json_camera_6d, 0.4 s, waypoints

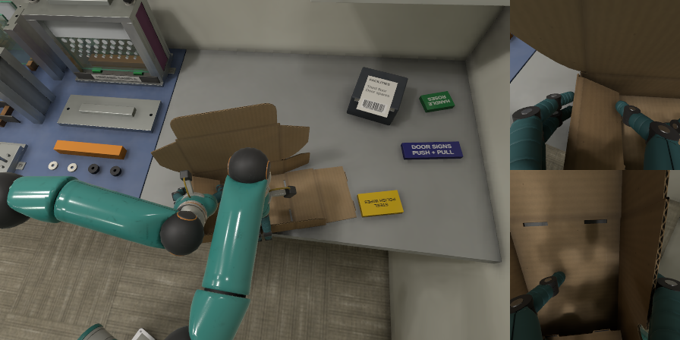R 12 108 727, 10 48 87, 13 86 -49, 84, tips 0 -52 145, 12 50 147, -12 49 147. L -125 52 739, -1 -23 97, 99 -16 -3, 57, tips 0 39 146, 12 -36 146, -12 -36 146. Base. Camera 1505, -8 -42 -90
{"right": {"position": [0.012, 0.108, 0.727], "rotation": [0.987, -0.158, -0.023, 0.127, 0.865, -0.486], "gripper": 0.084, "thumb": [0.000, -0.052, 0.145], "index": [0.012, 0.050, 0.147], "middle": [-0.012, 0.049, 0.147]}, "left": {"position": [-0.125, 0.052, 0.739], "rotation": [-0.163, -0.959, -0.231, 0.987, -0.161, -0.025], "gripper": 0.057, "thumb": [0.000, 0.039, 0.146], "index": [0.012, -0.036, 0.146], "middle": [-0.012, -0.036, 0.146]}, "base": [0.000, 0.000, 0.000]}

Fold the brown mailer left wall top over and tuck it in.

{"right": {"position": [0.014, 0.118, 0.737], "rotation": [0.988, -0.155, -0.021, 0.121, 0.842, -0.526], "gripper": 0.082, "thumb": [0.000, -0.050, 0.146], "index": [0.012, 0.049, 0.147], "middle": [-0.012, 0.048, 0.147]}, "left": {"position": [-0.125, 0.055, 0.747], "rotation": [-0.160, -0.966, -0.202, 0.987, -0.159, -0.020], "gripper": 0.049, "thumb": [0.000, 0.037, 0.146], "index": [0.012, -0.028, 0.146], "middle": [-0.012, -0.028, 0.146]}, "base": [0.000, 0.000, 0.000]}
